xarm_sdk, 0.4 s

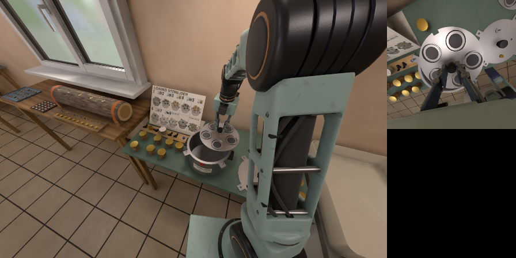R 485 54 249, 1 0 -100, -36 -93 0, 25. Base. Camera 0 144 725, 70 7 -71, 11 -99 0
arm.set_servo_cartesian([485.5, 53.8, 249.5, -180.0, -0.5, -21.4])
arm.set_gripper_position(152)
base.move(0.0, 0.0, 0.0)

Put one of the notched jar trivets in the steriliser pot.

arm.set_servo_cartesian([454.2, 103.6, 220.3, -179.6, -0.2, -25.6])
arm.set_gripper_position(93)
base.move(0.0, 0.2, 0.0)
